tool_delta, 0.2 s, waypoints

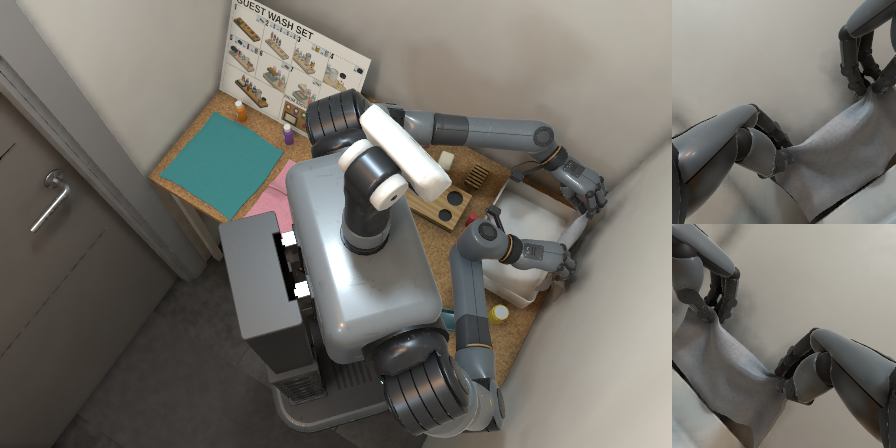R 504 1204 364, 58 80 -14, 78 -60 -18, 3, tips 12 38 122, 24 56 125, 6 59 126, -13 48 120. L 590 1206 501, 45 80 -39, -61 60 51, 0, tips 19 -42 122, 24 -58 125, 6 -56 125, -13 -49 120. Base. Camera 1408, 0 93 36, 100 0 0

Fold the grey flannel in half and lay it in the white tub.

R498497514494499501497t509532484i498479490m500486493r501498499 L499502514506500500500t503471484i498522490m500511495r500500500 B500500500
